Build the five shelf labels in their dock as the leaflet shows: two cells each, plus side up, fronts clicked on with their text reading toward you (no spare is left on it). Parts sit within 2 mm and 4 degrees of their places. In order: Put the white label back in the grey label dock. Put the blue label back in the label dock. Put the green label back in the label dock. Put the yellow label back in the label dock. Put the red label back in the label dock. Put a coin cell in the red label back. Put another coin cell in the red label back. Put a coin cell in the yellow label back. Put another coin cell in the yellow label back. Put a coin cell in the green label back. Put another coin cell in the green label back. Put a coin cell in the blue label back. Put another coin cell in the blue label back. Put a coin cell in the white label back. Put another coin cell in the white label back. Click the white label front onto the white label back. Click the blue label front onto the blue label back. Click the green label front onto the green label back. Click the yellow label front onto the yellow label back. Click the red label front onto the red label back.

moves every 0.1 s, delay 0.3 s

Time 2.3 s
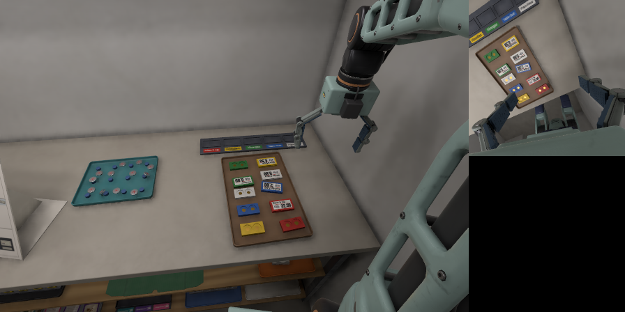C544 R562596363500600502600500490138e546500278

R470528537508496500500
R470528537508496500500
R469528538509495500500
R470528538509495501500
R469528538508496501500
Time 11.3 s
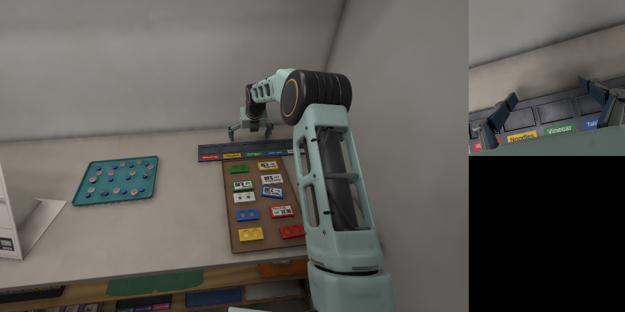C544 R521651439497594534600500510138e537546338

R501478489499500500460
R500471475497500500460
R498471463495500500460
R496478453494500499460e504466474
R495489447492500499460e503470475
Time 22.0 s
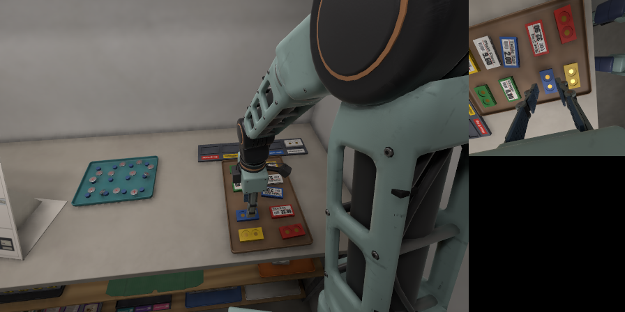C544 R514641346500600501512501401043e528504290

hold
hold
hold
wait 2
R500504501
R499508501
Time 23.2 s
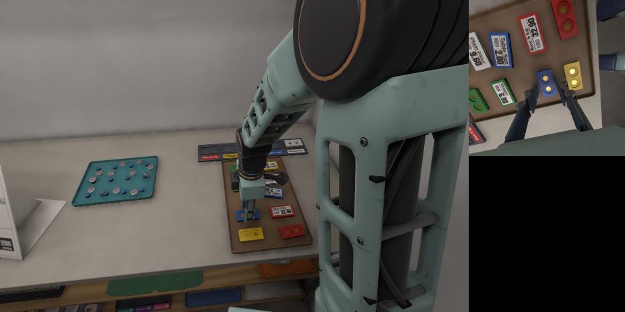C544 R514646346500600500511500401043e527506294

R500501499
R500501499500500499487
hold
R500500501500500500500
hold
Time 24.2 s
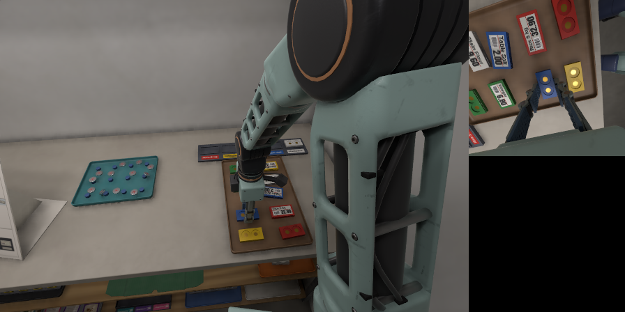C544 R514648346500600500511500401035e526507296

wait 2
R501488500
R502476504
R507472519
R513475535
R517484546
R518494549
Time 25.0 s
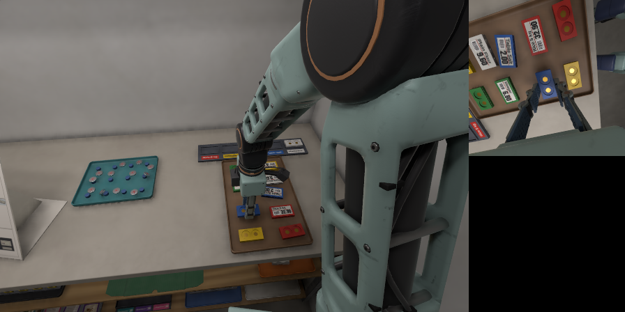C544 R514641348500600501511501401035e528505293

R519500550
R519500552
R519500551501501500500
R519500551
R520500551
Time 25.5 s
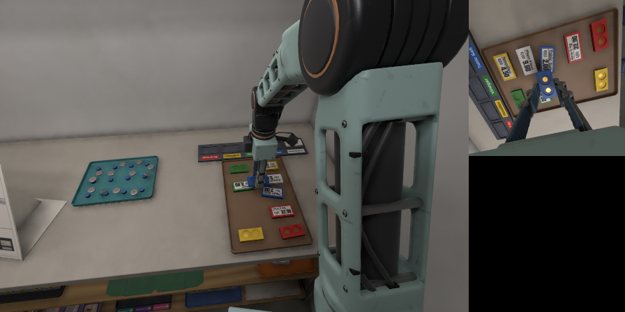C544 R524635373500600499511499401035e530510303

R519500551
R519500551
R519501551501500500500
R519503551
R517506549
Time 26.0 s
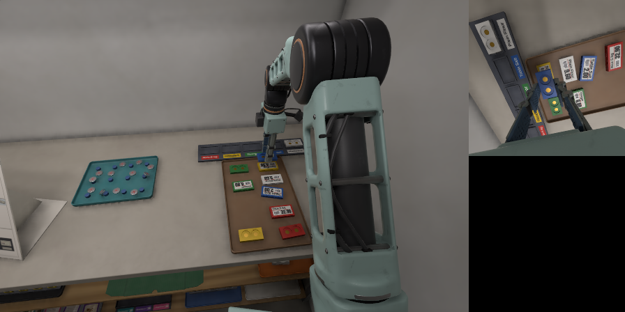C544 R535635401500600499510499401035e533524322

R514512539
R509518525
R504515513
R500509505
R499504501
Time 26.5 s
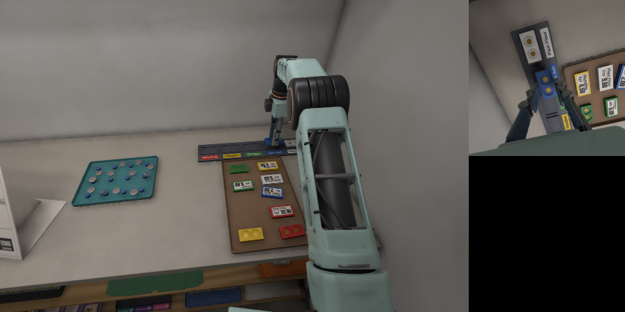C544 R544639425500600499510499401035e538548339

hold
hold
hold
hold
hold
hold
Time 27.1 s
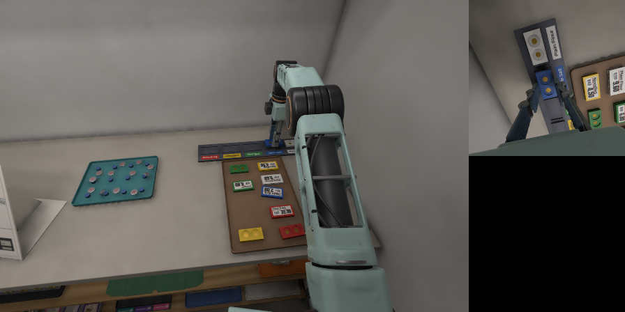C544 R545643427500600500510500401035e539554342

R500502500500500499500
R499505501
R499506501501500499500
R500505500
R500503500
R500503500
R500503500
R500503500
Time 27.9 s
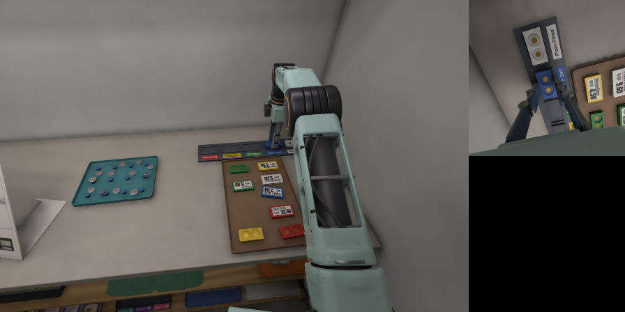C544 R545645428501600501510501401035e538554342

hold
hold
R500501500500500500510
R500501500500500500507
hold
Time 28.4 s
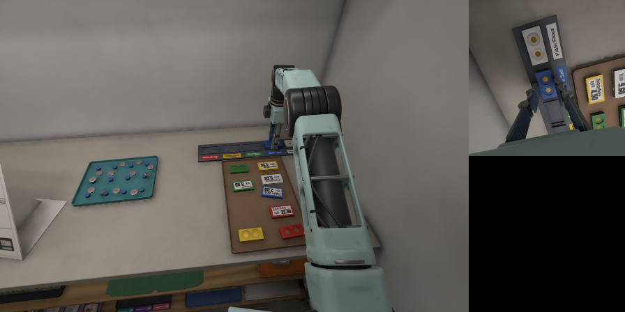C544 R545646428501600501510501401035e538555342

hold
R500498500
R499488499
R496478496
R485475486
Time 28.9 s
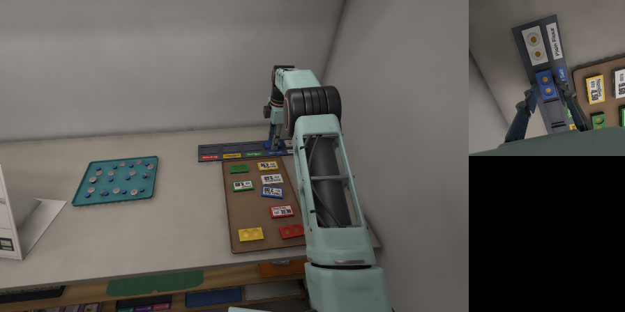C544 R545647428501600501510501401042e538555342

R473478476
R464486468499500500500e486462477
R461494465e485466477
R461499465
R460500464499499501500
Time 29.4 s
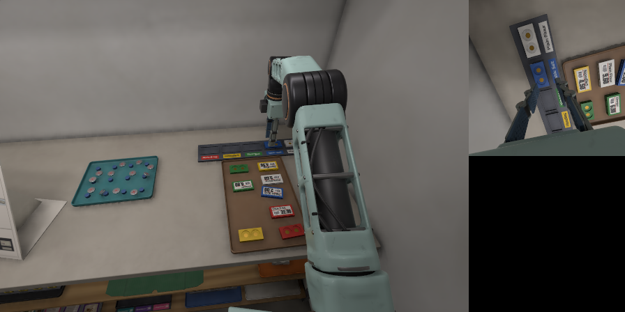C544 R538637422501600501510501401042e535543336

R461503464
R464506467
R474513476
R484518485
R493515494
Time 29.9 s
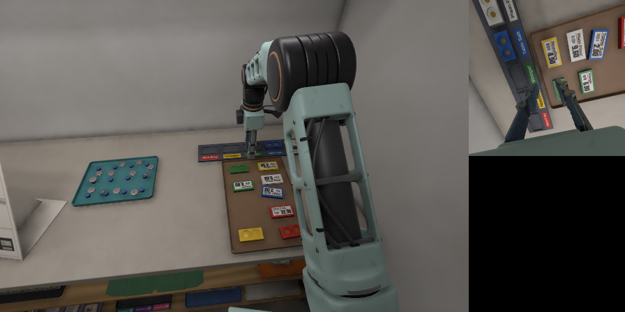C544 R516636403500600501511501401042e526527324

R498508499
R500503501
hold
hold
hold
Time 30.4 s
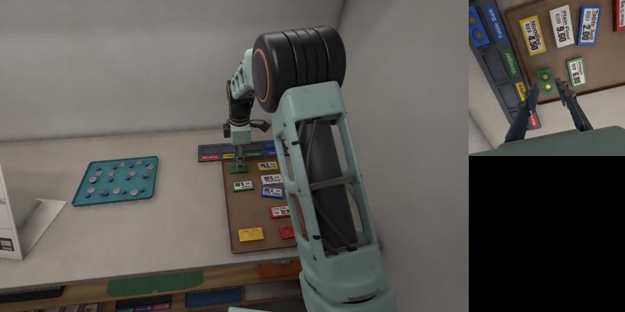C544 R508643395500600500511500401042e522526322

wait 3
R500504500
R500508500
R500510499
R500508499
R500505500
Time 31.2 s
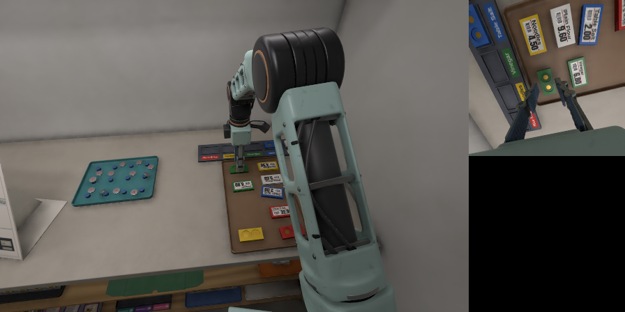C544 R508644395500600500511500401042e522527322

R500504501
hold
R500501500
R500500500500500500488
hold
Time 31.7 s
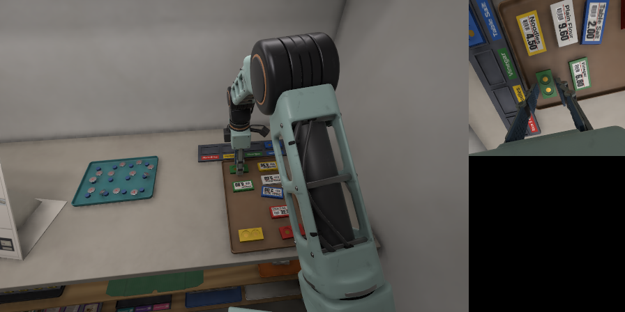C544 R508648395500600500511500401042e521528324

hold
hold
hold
R500500500500500500493
R500500500500500500504
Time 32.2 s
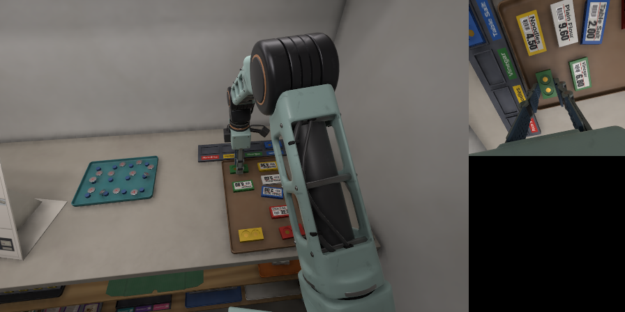C544 R508648395500600500511500401035e521529324

hold
hold
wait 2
R500489500
R502478503
R507473515
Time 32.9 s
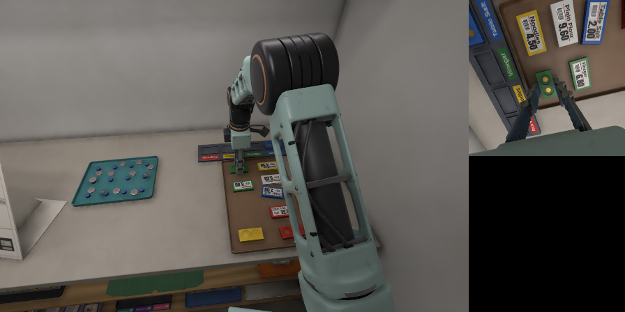C544 R508648395500600500511500401035e521529324

R514476529
R518485539
R521494544500501500500
R521502545
R520508543
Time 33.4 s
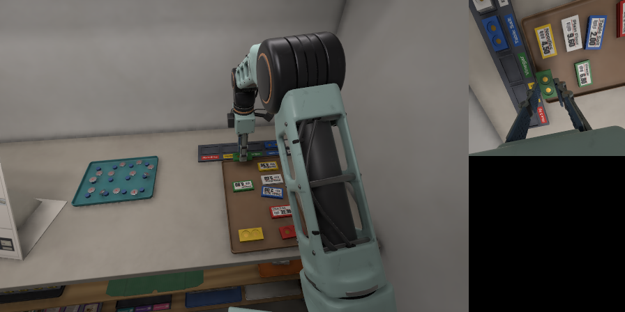C544 R513636404500600500511500401035e523528324

R514514530
R507518517
R503514507
R501508503
hold
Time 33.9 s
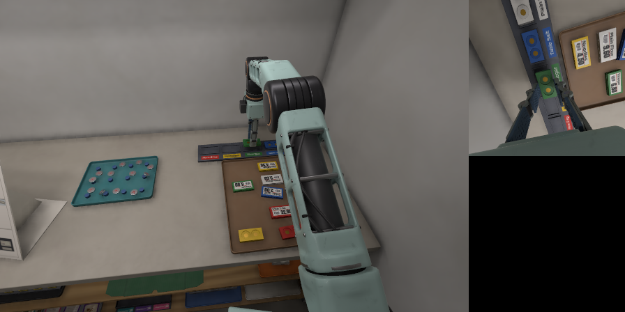C544 R522640424500600499510499401035e528549338

R499501500
hold
hold
R500499500
hold
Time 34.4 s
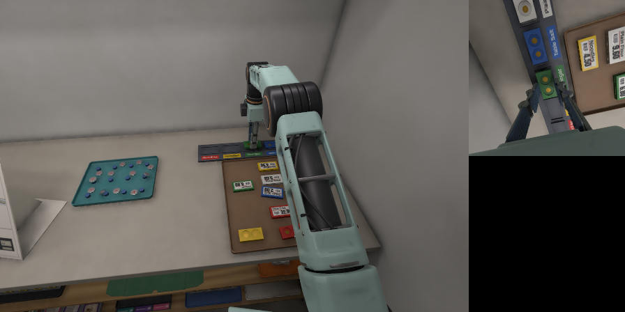C544 R523643425500600500510500401035e528552340

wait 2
R501502500
R501505500
R500506500
R500504500
R500503500
R500503500
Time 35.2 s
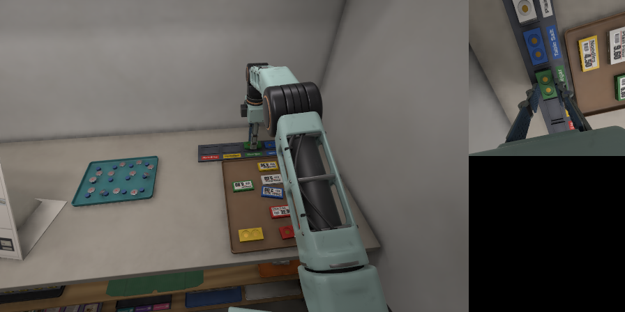C544 R523644425500600500510500401035e529552340

R500503500
R500503500
hold
hold
R500500500500500499510
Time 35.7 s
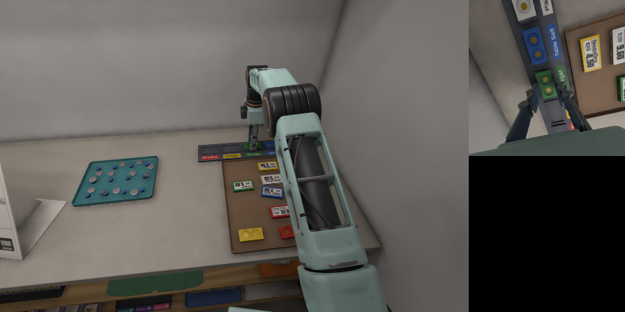C544 R523646425500600500510500401035e528553341

R500500500500500499507
hold
hold
R500498500
R500488500
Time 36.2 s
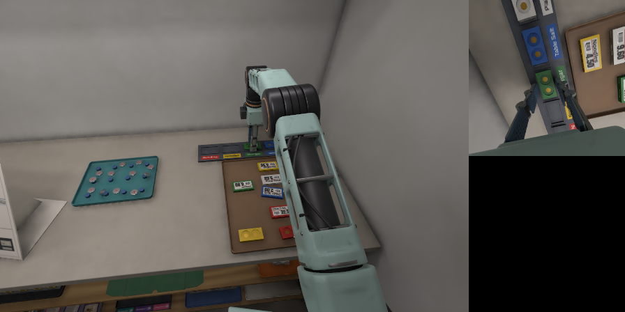C544 R523646425501600500510500401042e528554341

R500478500
R500475500
R500479500
R500488500
R500496500
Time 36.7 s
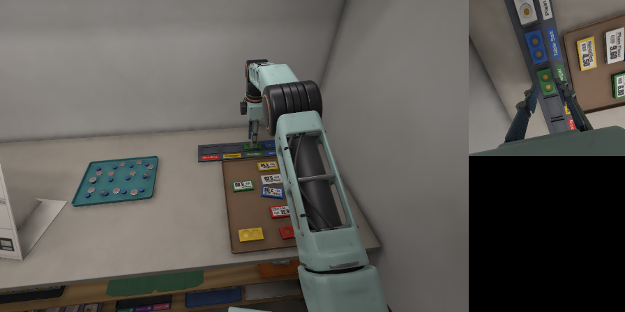C544 R523640426501600500510500401042e528552340

hold
hold
hold
B499503500
B498507500
B497511500
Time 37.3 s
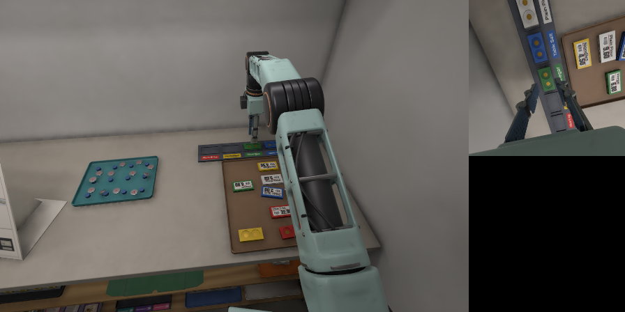C544 R523636425501600500510500401042e528550339

B497516500
B496520500
B495524499
B494527499
B494530500
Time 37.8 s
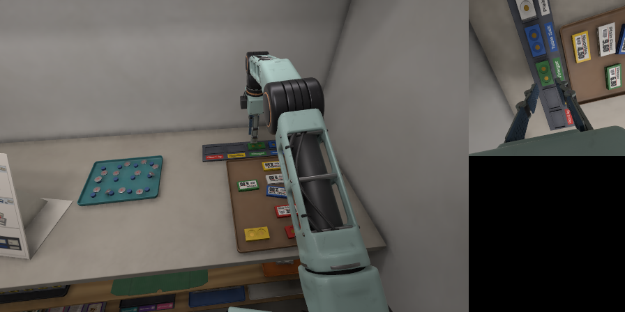C544 R523636426501600500510500401042e529550339

B494532500
B493535499
B493536499
B492537500
B492537500
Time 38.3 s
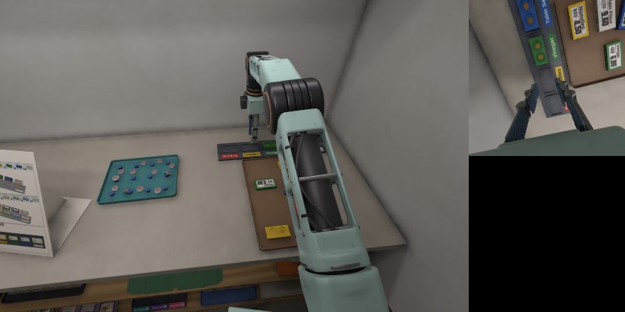C544 R523636425501600500510500401042e528550339

B492536499
B493536499
B493534500
B494532500
B494529500
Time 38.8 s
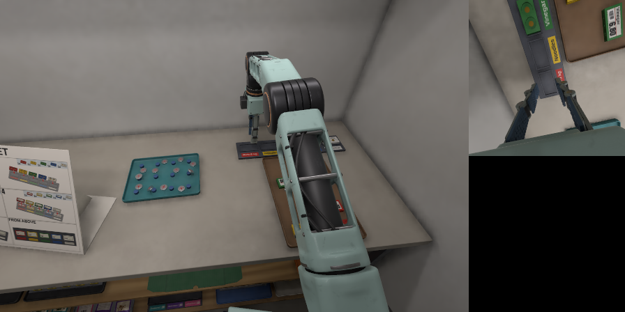C544 R523636425501600500510500401042e530550339

B495526499
B495523499
B496519500
B497515500
B498511500
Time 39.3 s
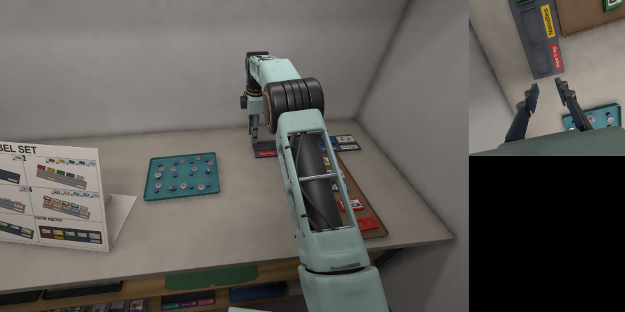C544 R523636426501600500510500401042e530550339

B499506500
hold
hold
hold
hold
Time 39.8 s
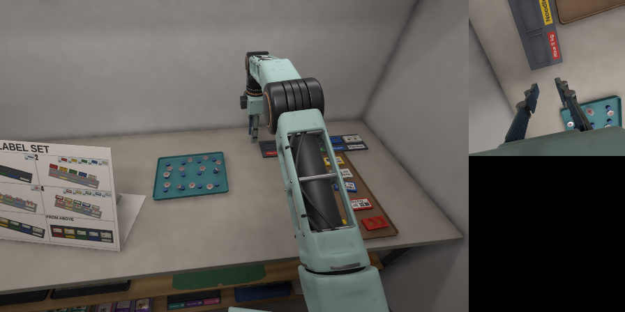C544 R523636425501600500510500401042e529550339

R507500490
R515500478
R522498467
R526499459
R529500456
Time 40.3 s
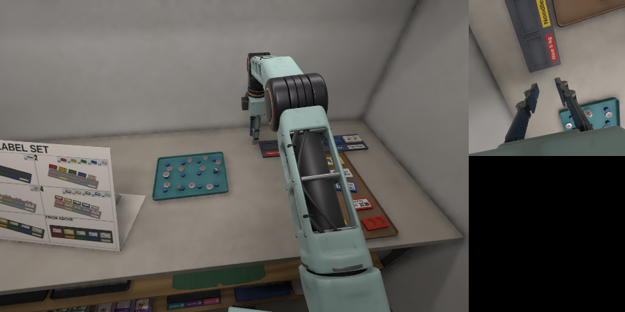C544 R525636422501600500510500401042e529547338

R531500454
R531500453
R530500454
R530500455499499500500
R530500455
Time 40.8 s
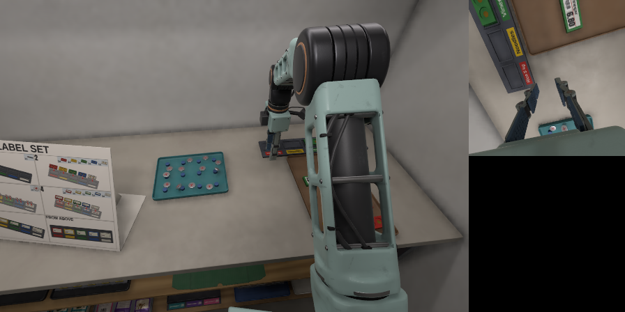C544 R540636400501600501510501401042e534525323

R529500454
R530500454
R530500455
R531500455
R531500454499500501500
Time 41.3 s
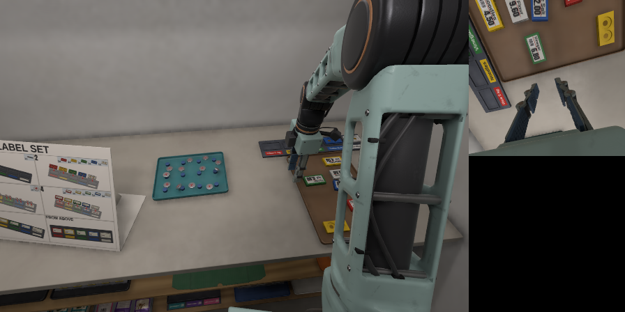C544 R556636374501600501511501401042e541512307

R530500454
R530502454
R528506458
R522513467
R514517479
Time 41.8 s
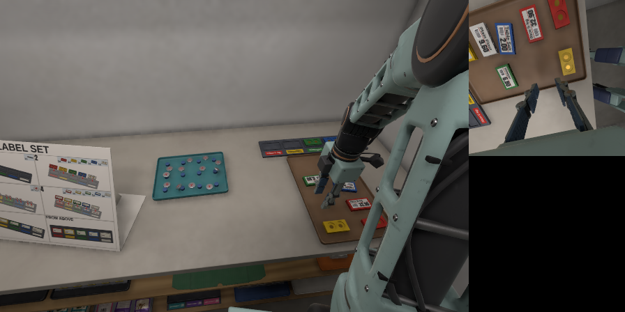C544 R572636349500600501511501401042e547504293

R506515490
R502510497
hold
R500501501
hold
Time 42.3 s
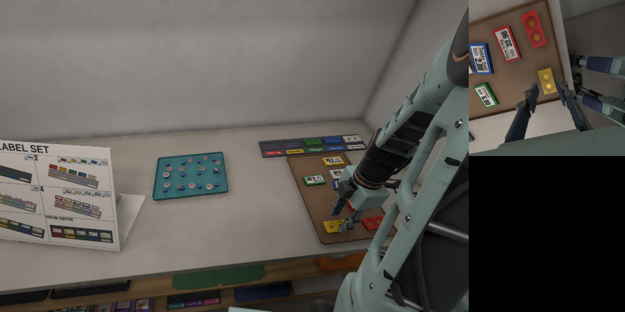C544 R581643336499600500511501401042e551504289

hold
hold
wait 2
R500504499500499500500
R499508498
R499509499
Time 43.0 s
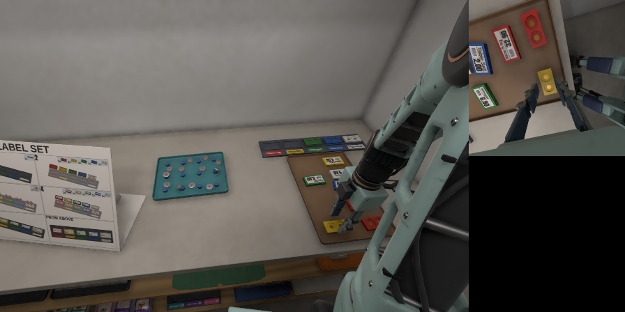C544 R581643336500600500511500401042e551504290

R500508500
R500506500
R500504500
R500502500
hold
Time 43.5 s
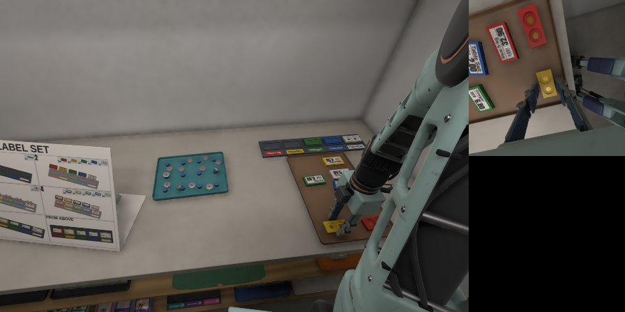C544 R581647336500600500512500401042e552505293

hold
R500500500500500500488
hold
hold
hold
hold
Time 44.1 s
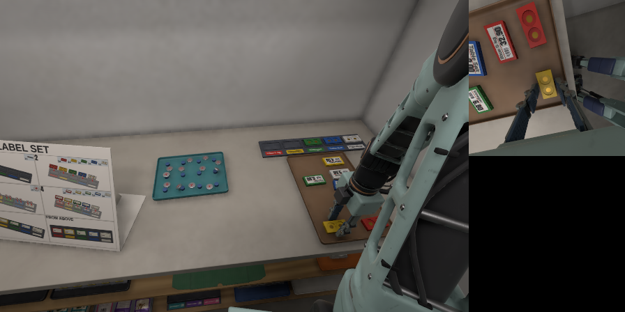C544 R581648336500600500512500401040e553506294

R500500500500500500493
R500500500500500500504
hold
hold
hold
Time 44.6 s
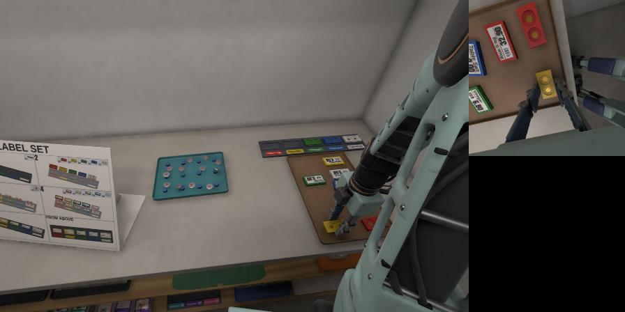C544 R581648336500600500512500401035e553506294

hold
R500489501
R499477504
R497473518
R494476534
R492485545
R491493550
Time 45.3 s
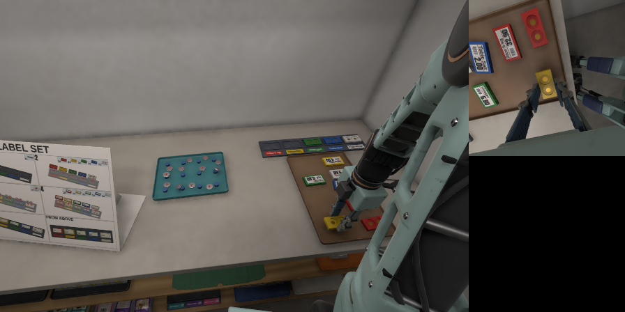C544 R580641338500600501512501401035e551504291

R491498553
R491500553
R491501552
R491500552
R491500552501501500500
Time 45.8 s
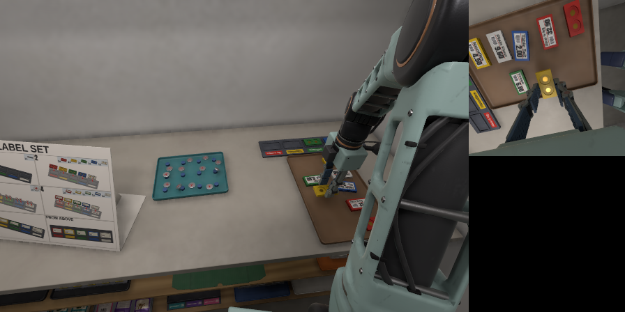C544 R576635363500600499512499401035e549508300

R491500552
R491501553
R491501553
R491500552
R491500551
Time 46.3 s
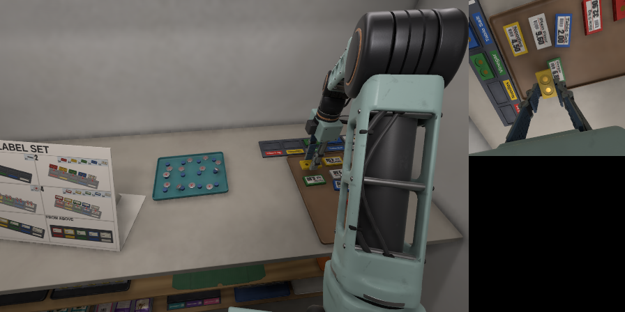C544 R571635392500600499511499401035e548521318

R491502551
R492505548
R494511537
R497517526
R499516514
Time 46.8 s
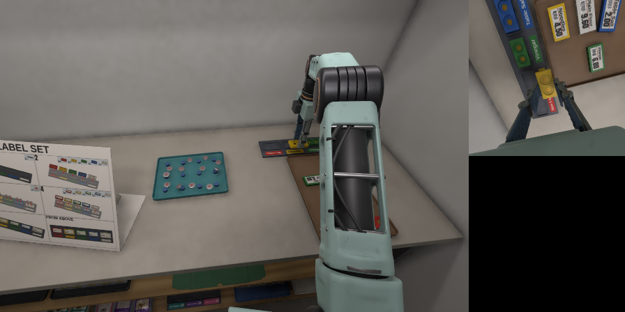C544 R567636420500600499511499401035e548543336

R500511505
R500504501
hold
hold
hold
